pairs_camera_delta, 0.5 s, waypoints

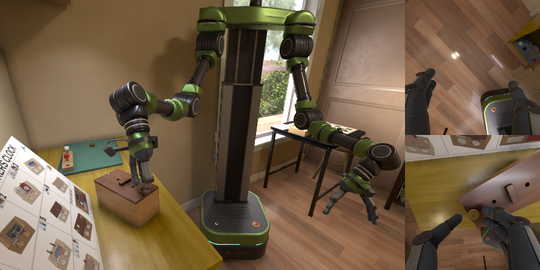R -166 135 535, -4 94 33, -57 -29 77, 36, tips 0 -27 146, 12 25 147, -12 25 147. L 532 288 694, -8 99 12, -97 -11 21, 126, tips 0 75 145, 12 -74 147, -12 -74 147. Base. Camera 1258, 3 -94 -34

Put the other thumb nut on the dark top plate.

R: position x=-83 y=-40 z=-4 rotation rx=-20.5 ry=-27.3 rz=+4.2 grip=+1 thumb thumb_x=+0 thumb_y=+0 thumb_z=+0 index index_x=+0 index_y=+0 index_z=+0 middle middle_x=+0 middle_y=+1 middle_z=+0 | L: position x=+0 y=+0 z=+0 rotation rx=-0.1 ry=+0.0 rz=+0.0 | base forward=+0 left=+0 turn_left=+0.0
